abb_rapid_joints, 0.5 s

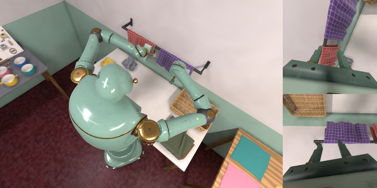R joints 90 38 -75 112 90 -108 90, 535 -148 550, 67 1 -74, -19 97 -15, 50. L joints 105 36 -102 114 69 -89 25, 560 134 537, 82 1 -57, -57 0 -82, 49. Torso joints 529. Base. Camera -155 -302 1288, 42 29 -86, 64 -77 6
T_ROB_R: MoveAbsJ [90.5,38.0,-75.0,111.6,89.9,-108.2,89.7], vmax, fine, tool0;
T_ROB_R: g_MoveTo 50.0;
T_ROB_L: MoveAbsJ [105.0,36.1,-101.7,113.8,68.7,-89.1,24.9], vmax, fine, tool0;
T_ROB_L: g_MoveTo 49.0;
Set_torso [529.3];
Set_base [0.0,0.0,0.0];

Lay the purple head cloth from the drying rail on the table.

T_ROB_R: MoveAbsJ [87.6,35.5,-76.7,106.2,78.8,-103.5,64.4], vmax, fine, tool0;
T_ROB_L: MoveAbsJ [101.8,33.3,-101.7,106.8,64.6,-84.6,21.6], vmax, fine, tool0;
